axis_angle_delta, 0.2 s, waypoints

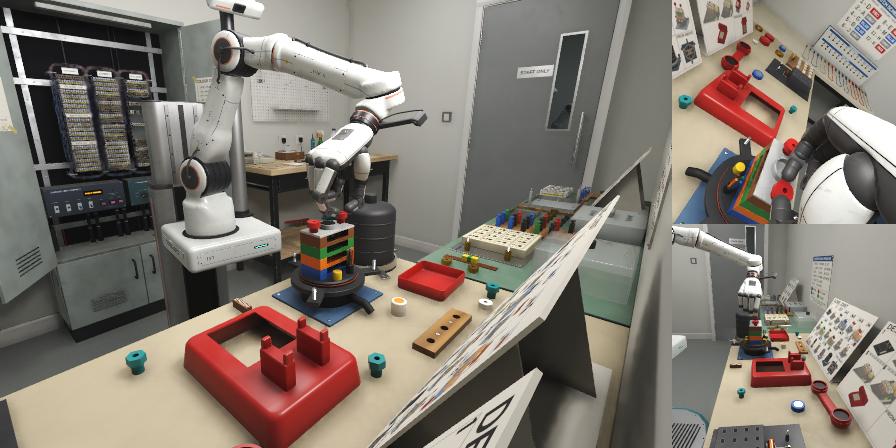R 589 89 169, -1 -4 -100, 8 -100 4, 8, tips 24 45 154, 25 87 156, 9 62 101, -14 58 90, -30 56 81. Base. Camera 1123 -361 361, -74 61 -29, 63 77 1

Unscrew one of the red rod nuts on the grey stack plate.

position: 0.0 0.0 -0.1; rotation: 0.02 -0.01 1.00 24.5; gripper: 0.0; thumb: 0.0 0.3 -0.1; index: 0.1 -0.4 -0.1; middle: 0.0 0.0 -0.1; ring: 0.0 0.0 0.0; little: 0.1 0.0 0.0
base: 0.0 0.0 0.0
